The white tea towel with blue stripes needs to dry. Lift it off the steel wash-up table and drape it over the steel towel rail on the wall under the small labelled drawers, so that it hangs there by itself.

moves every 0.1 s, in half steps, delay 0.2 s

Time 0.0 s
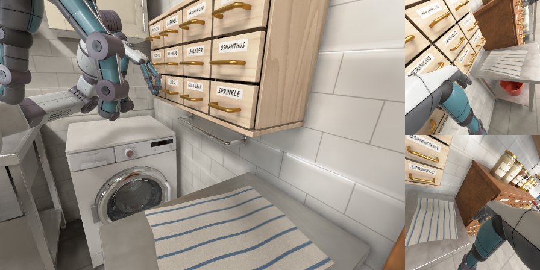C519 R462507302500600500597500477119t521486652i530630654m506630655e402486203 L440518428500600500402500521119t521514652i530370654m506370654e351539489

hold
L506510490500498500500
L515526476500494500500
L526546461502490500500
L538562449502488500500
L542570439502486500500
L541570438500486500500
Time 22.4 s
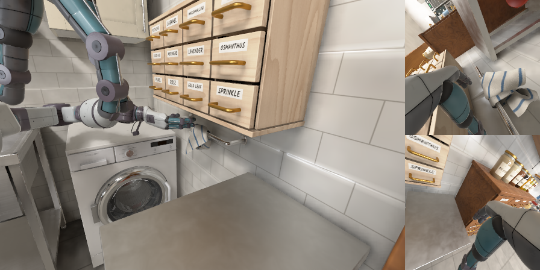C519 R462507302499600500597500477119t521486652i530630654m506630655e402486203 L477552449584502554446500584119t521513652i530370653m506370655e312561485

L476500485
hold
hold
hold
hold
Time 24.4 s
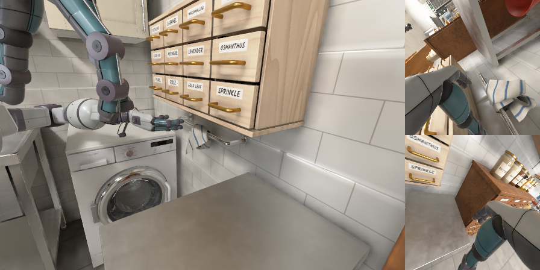C519 R462507302500600500597500477119t521486652i530630654m506630655e402486203 L469553444584504554446500584119t521513652i530370653m506370655e307561483

hold
hold
hold
hold
hold
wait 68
done
